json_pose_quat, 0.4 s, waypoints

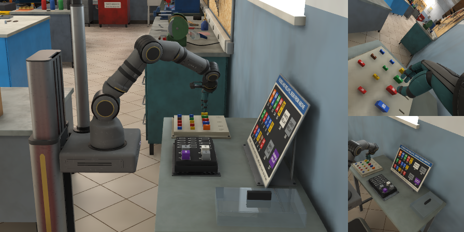R 453 286 71, -2 -1 -100, 1 100 -1, 19, tips 12 24 104, 20 56 106, 5 55 106. Base. Camera 313 -1685 681, 0 95 -31, 100 0 1
{"arm": {"position": [0.453, 0.286, 0.071], "rotation": [0.008, -0.004, -1.000, 0.003], "gripper": 0.019, "thumb": [0.012, 0.024, 0.104], "index": [0.020, 0.056, 0.106], "middle": [0.005, 0.055, 0.106]}, "base": [0.000, 0.000, 0.000]}

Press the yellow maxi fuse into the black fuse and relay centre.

{"arm": {"position": [0.458, 0.366, 0.036], "rotation": [0.002, -0.004, -1.000, 0.001], "gripper": 0.020, "thumb": [0.012, 0.023, 0.105], "middle": [0.005, 0.056, 0.106]}}
